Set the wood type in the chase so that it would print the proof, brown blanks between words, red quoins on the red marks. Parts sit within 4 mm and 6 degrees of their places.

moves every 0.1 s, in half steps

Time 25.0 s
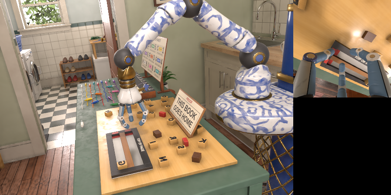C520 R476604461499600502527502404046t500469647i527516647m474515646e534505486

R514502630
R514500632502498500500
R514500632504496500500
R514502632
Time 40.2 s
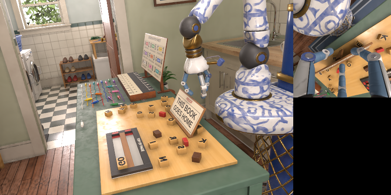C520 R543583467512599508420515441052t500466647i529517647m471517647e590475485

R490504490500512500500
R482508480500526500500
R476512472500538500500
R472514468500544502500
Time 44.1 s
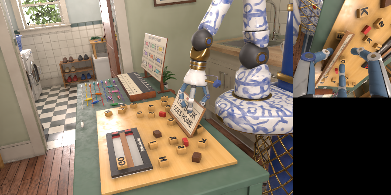C520 R533594460480598496404480479052t500466647i529517647m471517647e589475484

hold
hold
hold
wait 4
R504490504500496498500
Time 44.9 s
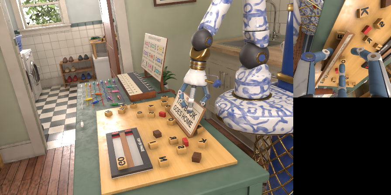C520 R533594460480598496404480479052t500466647i529517647m471517647e589475484

R510476516502488496500
R516460552504472490500
R516448588506456482500t500503500i497498500m503498500
R516448608508448480500t500503499i496498499m504498499
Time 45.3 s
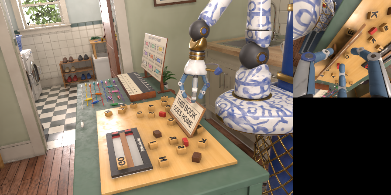C520 R537586471488599495409487460051t500466647i529517647m471517647e599475488

R514456610510448480500t500506499i492496498m508496498
R510474584510460484500t500501500i498499500m502499500
R504490550508474490500t500504500i496497499m504497499
R500500524506488496500t500499501i503501501m497501501
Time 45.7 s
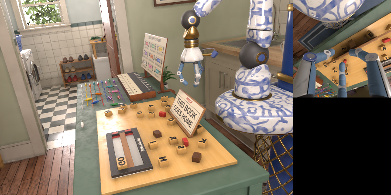C520 R540579489499600498425498434041t500470646i524514646m476514646e603475490

hold
Ri503502501m497502501
hold
R496500500t500499500
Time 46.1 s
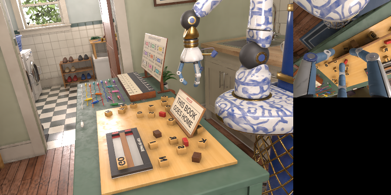C520 R541579490500600500426500433045t500470647i526515647m474515647e603475490

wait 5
R494500502
hold
hold
hold
hold
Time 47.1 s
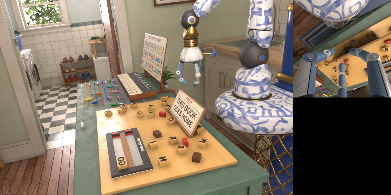C520 R540579490500600500426500433045t500469647i526515647m474515647e602475490

R496500500e566514504
Re570522504
Re574528508
Re576534508
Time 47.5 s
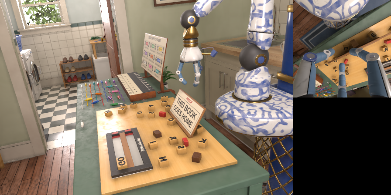C520 R540579490500600500426500433045t500469647i526515647m474515647e604477490

Re578540508
Re580546508
Re578550510
R496500500e576552510
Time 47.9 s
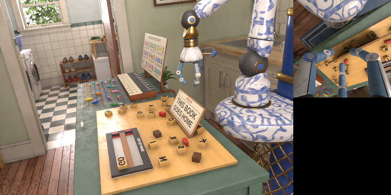C520 R540579490500600500426500433045t500469647i526515647m474515647e608485491

Re574554508
Re572554508
Re570554508
Re566554506
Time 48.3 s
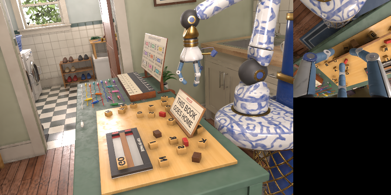C520 R540579490500600500426499433045t500469647i526515647m474515647e612494491

Re564554506
R498502500e562550506
Re558542506
Re554534506
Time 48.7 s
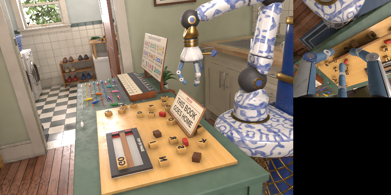C520 R540579490500600500426499433045t500469647i526515647m474515647e614502491

R496504500e552528506
Re552524506
hold
hold
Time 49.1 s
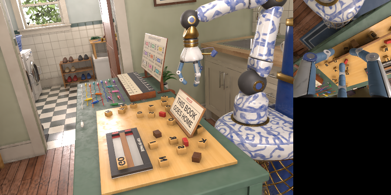C520 R540579490500600500426499433045t500469647i526515647m474515647e614505491

hold
R498502498
R498504488500504500500
R502508474500514500500
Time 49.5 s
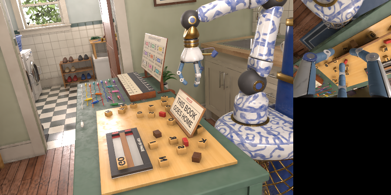C520 R541579488500600500424499435045t500469647i526515647m474515647e614505491

R508514442498532502500
R516520410498548506500t500498500i502501500m497501500
R518522394498554506500t500497500i503502500m497502500
R516522398496552506500
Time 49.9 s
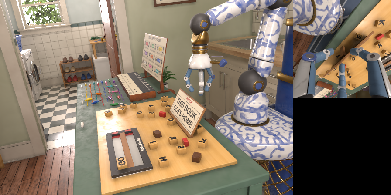C520 R544583469496600500407496465050t500467647i528516647m471516647e617506489

R510516428496538504500
R506510460498522502500
hold
R496502496498502500500
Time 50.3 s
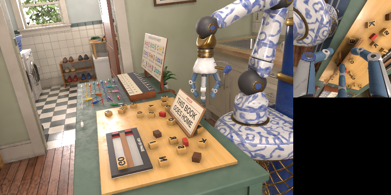C520 R546585461494600499403494479052t500466647i529517647m471517647e618506487

hold
hold
hold
R492502498
R486502496
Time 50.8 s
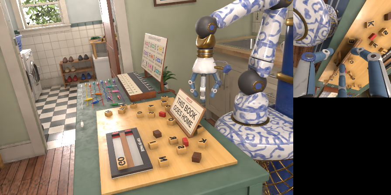C520 R545585461494600499403494479052t500466647i529517647m471517647e617506487

R474504492502500496500
R464504490502500494500
R458506488502500494500
R462510490500500496500
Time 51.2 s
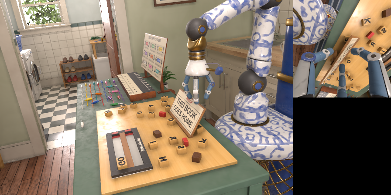C520 R538586459498600500402498479052t500466647i529517647m471517647e608504486

R476524494498500504500
R488538498498500512500
R490542496498500516500
R484542496496500518500
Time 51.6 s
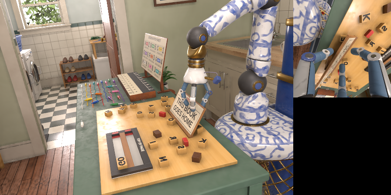C520 R535594458490599498403490479052t500466647i529517647m471517647e606504486

R482542496496500516500
R480542496496500516500
R480544496496500516500
R482542496496500516500
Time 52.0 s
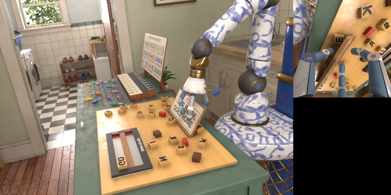C520 R531603458478597495405477479052t500466647i529517647m471517647e605504486

R482540494498500516500
R482538496498500514500
R488528498498500508500
R494516498
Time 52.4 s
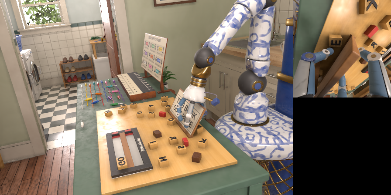C520 R529609457470595493407470480052t500466647i529517647m471517647e602504485

R496508498500500502500
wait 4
R498504498
hold
hold
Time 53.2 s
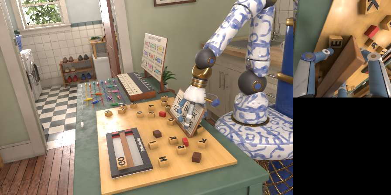C520 R529610457469595493407469480052t500466647i529517647m471517647e602504485

R496504498
hold
hold
R496502496
R496502490502500498500
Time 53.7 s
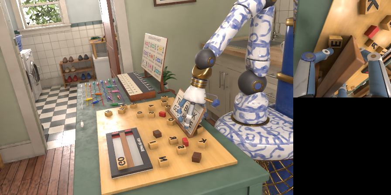C520 R529610457469595493407469480052t500466647i529517647m471517647e602504485

R500502482
R502502472
R504502466
R504502464
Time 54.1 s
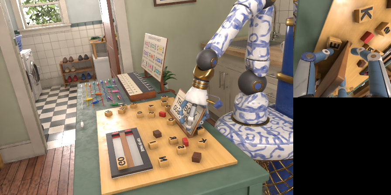C520 R530610452470595494407470480052t500466647i529517647m471517647e601504484

R504504464
R504504464
R504504464
R504504464
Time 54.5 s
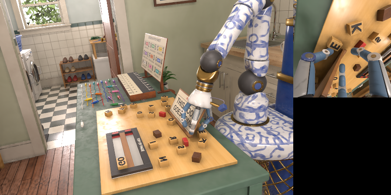C520 R531610444470595494407470480052t500466647i529517647m471517647e598504483

R504504464
R502504466
R500504476
R500506486
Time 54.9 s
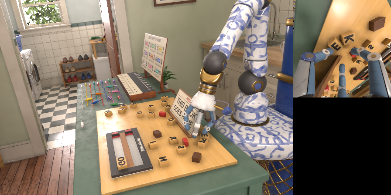C520 R533610438470595494407470480052t500466647i529517647m471517647e596504483

hold
R496504496
hold
hold
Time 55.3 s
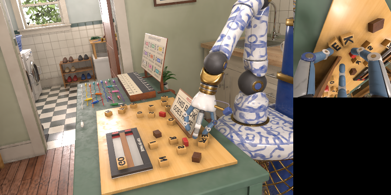C520 R533610438470595494407470480052t500466647i529517647m471517647e595504483

R496494496t500503500i498498500m502498500
R498482496500502500500t500504499i496498499m504497499
R502472492502512498500t500502500i498499500m502499500
R502468486502526496500t500503499i497498499m504498499
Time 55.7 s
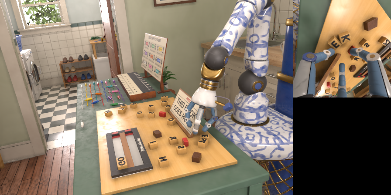C520 R533604437471596496405471486046t500469646i527516646m473515646e598504483

R500478472500550490500t500500501i500500501m500500501
R498490458500572486500
R494498452498584484500t500499500m499501500
R494500454494590484500
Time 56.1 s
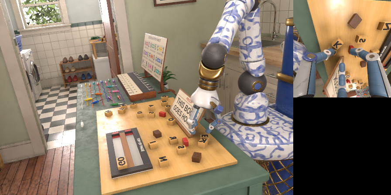C520 R534602429482598507410481538046t500469647i527516647m474515647e585505481

R504500470490590484500
R514500490486590486500
R518500506484590488500
R514504516484588490500
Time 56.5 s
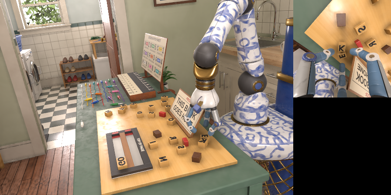C520 R538602428497600504454495589046t500469646i527516647m473516646e579506480

R510512520484582494500
R506520520486572496500
R502522512490548498500
R498520504496526498500
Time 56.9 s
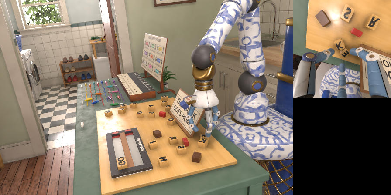C520 R539605432499600495498505600046t500469646i527516647m473516646e585505482

R498512500
R496506500500502500500
hold
hold
hold
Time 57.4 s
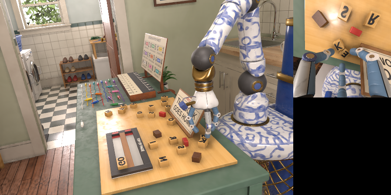C520 R539606432499600495501505600046t500469646i527516647m473516646e585505482

R496504492
R496506488
R496512488
R496518490498498498500
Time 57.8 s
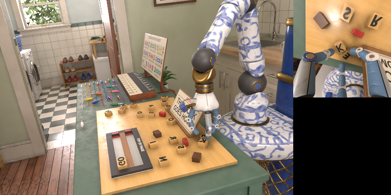C520 R539608430500600495500505600046t500469646i527516647m473516646e583505482

R496524494
R496526496500500500500t500502500i496498499m502499500
R496520496t500508500i492495499m506496500
R496514496t500511500i489494499m510494500
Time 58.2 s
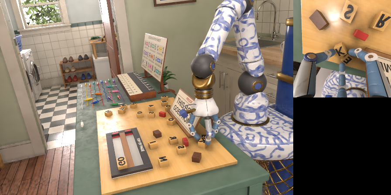C520 R539612430500600495500505600037t500474646i522513646m476514646e579506481

Rt500511500i491495500m510494500
Rt500500499i497499499m502499499
Rt500500498i494497496m505498496
Rt500499498i493497496
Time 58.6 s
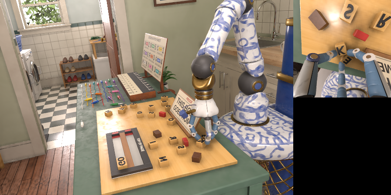C520 R539612430500600495500505600031t500477645i521510646m478511646e578506481

Ri494498497
Ri495499498m505499499
hold
R496500498
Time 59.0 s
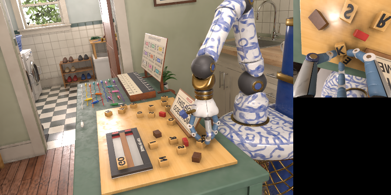C520 R539612430500600495500505600031t500477645i521510646m478511646e578506481

R496490498
R496478496500498500500
R490466494500484498500
R480458492500466498500
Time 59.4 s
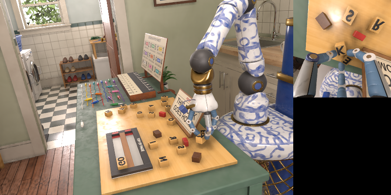C520 R538606430501600495492505600031t500477645i521510646m478511646e581505482

R462464490500440498500
R446476488502416496500e492502506
R430490488504400496500
R426498488502394496500
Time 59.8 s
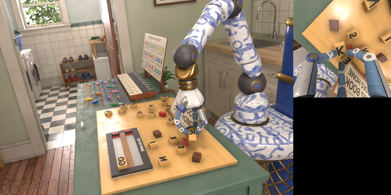C520 R526602428506600499433505574031t500477645i521510646m478511646e569509483

R424502486502394498500
R422502488504394500500
R420500490504392500500e466518508
R418500492502392500500e468518510
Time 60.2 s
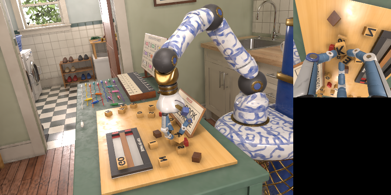C520 R510602426505600506400505502031t500477645i521510646m478511646e551518482

R416500492502394500500e474516508
R416500490504394502500m506500498e480516508
R412500488502394504500e482514510
R410500488500394504500e486512512
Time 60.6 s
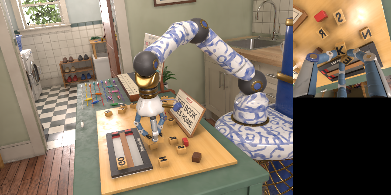C520 R492602425498600509429505430031t500477645i521510646m478511646e538529481

R408500488500394506500m505499498e488512512
R406500486500394506500e486514514
R406502482500394506500e486516514
R410504482498398506500
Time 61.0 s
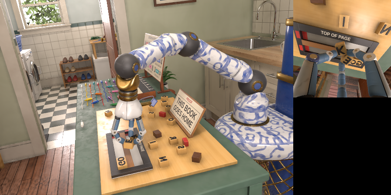C520 R472602423489599504501504400031t500477645i521510646m478511646e529540479

R426512484496416506500i494500498
R446520486496440506500
R468522488498466504500
R484516492i495498498
